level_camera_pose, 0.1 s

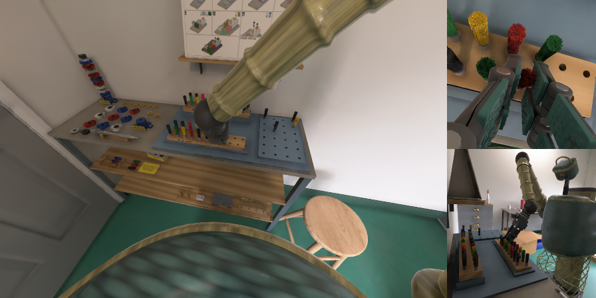R -7 414 455, 12 83 55, 98 0 -21, 13. Base. Camera 487, 0 73 68, 100 0 0
R498604364512583555598500479013 B500500500

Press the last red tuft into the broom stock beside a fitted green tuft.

R498607364511584554598500479000
